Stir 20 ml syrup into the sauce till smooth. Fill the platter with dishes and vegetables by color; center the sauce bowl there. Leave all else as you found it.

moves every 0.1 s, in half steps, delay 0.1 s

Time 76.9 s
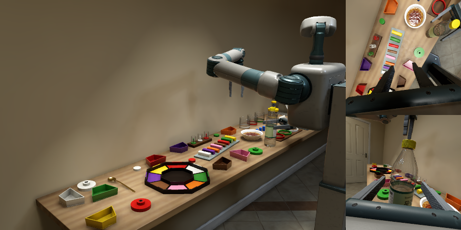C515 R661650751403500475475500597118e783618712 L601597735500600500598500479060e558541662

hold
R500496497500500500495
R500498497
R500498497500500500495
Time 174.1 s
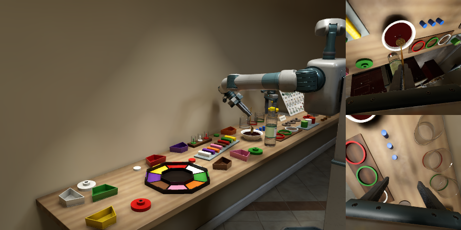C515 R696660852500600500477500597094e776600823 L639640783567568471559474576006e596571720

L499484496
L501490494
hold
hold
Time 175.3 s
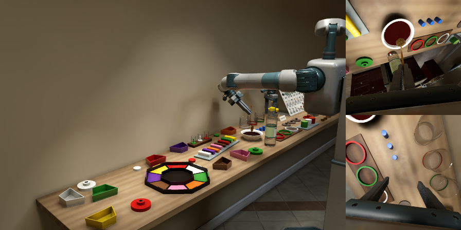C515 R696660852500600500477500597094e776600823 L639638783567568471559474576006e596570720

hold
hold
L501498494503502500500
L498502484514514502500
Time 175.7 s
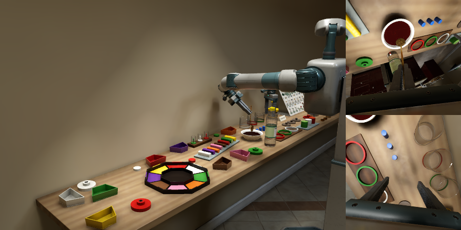C515 R696660852500600500477500597094e776600823 L639638783567568471559474576006e596570720

L495506474529528506500e477484480
L491512462543540508500e461474462
L489514456553550510500
L488514454557554510500
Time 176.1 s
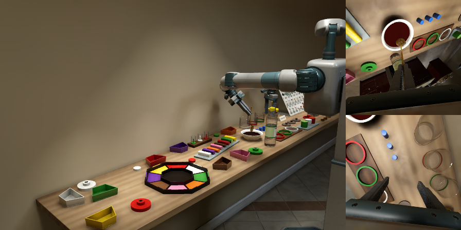C515 R696660852500600500477500597094e776600823 L638640779560575473572465560006e589566714

L491514454558556511500
L494518455557550520500e451470434
L499524456558544531500
L504528455557538540500
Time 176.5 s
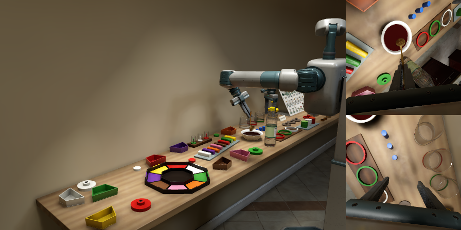C515 R696660852500600500477500597094e776600823 L636643772545588484588458522006e580561702

L508528454558536544500
L509526456559534546500
L510526457560532543500e482454463
L510530463560524533500e479484458
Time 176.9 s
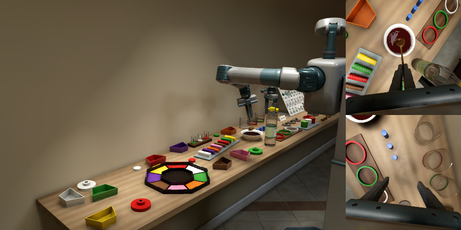C515 R696660852500600500477500597094e776600823 L637648765520598509598481491006e575553694

L509536466558518521500e468542437
Re496502501 L506546471560510507500e457612400
L501556474565506496500e457662362
L498556477564502489500e469678338
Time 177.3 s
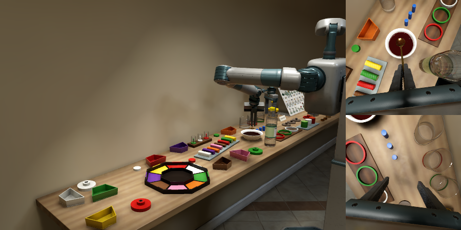C515 R696660852500600500477500597094e776600823 L638656760510591540598498478006e569566680

L496550478557500490500e485660344
L496540481546500491500
L499522488529500496500
L498510494
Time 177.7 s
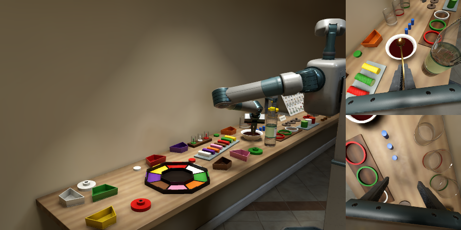C515 R696659851500600500477500597094e776600823 L638664757516573566597499478006e568588657

hold
hold
hold
hold
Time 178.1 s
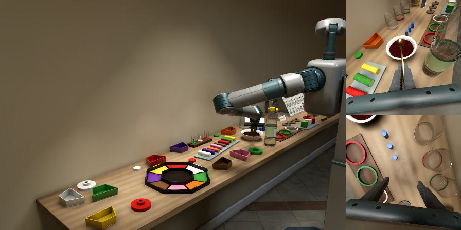C515 R696660852500600500477500597094e776600823 L638665757516571569597500478006e568590655

hold
hold
L502488499
L502478499
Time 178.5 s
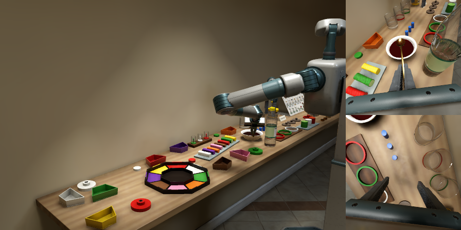C515 R696660852500600500477500597094e776600823 L638665756516571569597500478006e568590655

L500470497
L500470497
L500478497
hold
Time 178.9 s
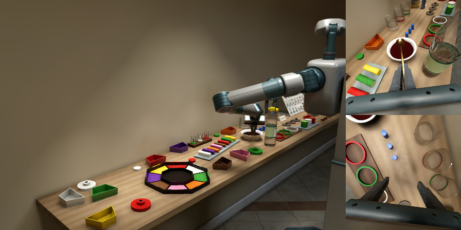C515 R696660852500600500477500597094e776600823 L638660756516571569597500478006e567587656

hold
hold
hold
B500503500
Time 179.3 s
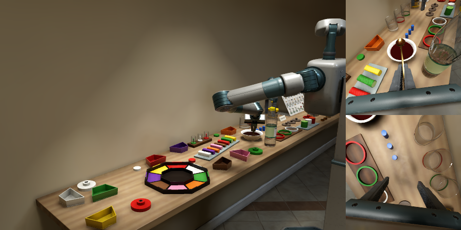C515 R696660852500600500477500597094e776600823 L638660756516571569597500478006e567586656

B498510500
B496522500
B495534500
B493544500
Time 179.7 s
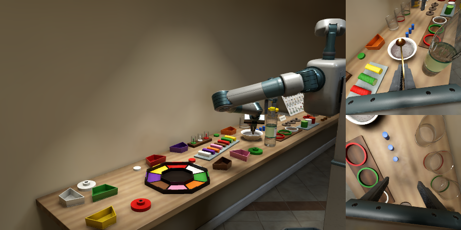C515 R693660848500600499477501597094e771600817 L635660752516571568597500478006e562586648

B491552500
B490559500
B490564500
B490565500
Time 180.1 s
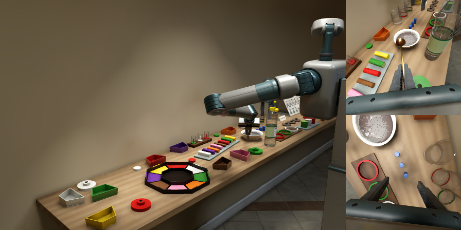C515 R678660828500600500477500597094e756600797 L620660732516571569597500478006e547586629

B490565500
B490563500
B490559500
B491552500
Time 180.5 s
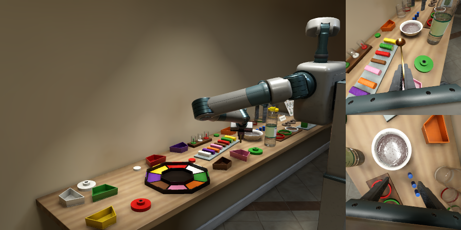C515 R661660805500600500477500597094e740600775 L603660710516571569597500478006e531586607

B493544500
B495535500
B496524500
B498512500
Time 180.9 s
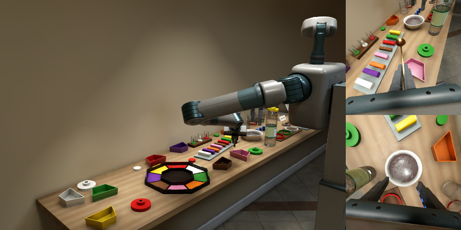C515 R650659790500600500477500597094e730600762 L592660695516571569597500478006e521586594

hold
hold
hold
hold
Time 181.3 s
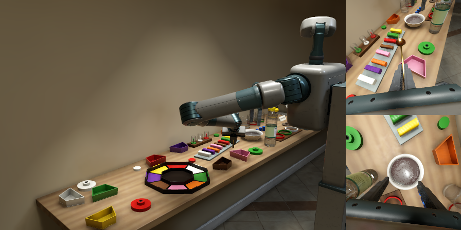C515 R650660790500600500477500597094e730600761 L591660695516571569597500478006e521586594

hold
hold
hold
hold
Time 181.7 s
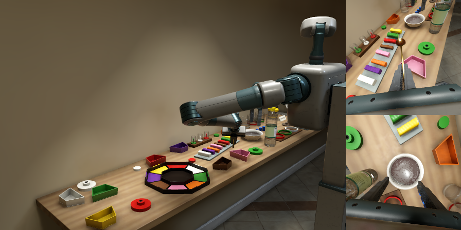C515 R649660789500600500477500597094e730600761 L591660694516571569597500478006e520586594

hold
hold
hold
Le497482512
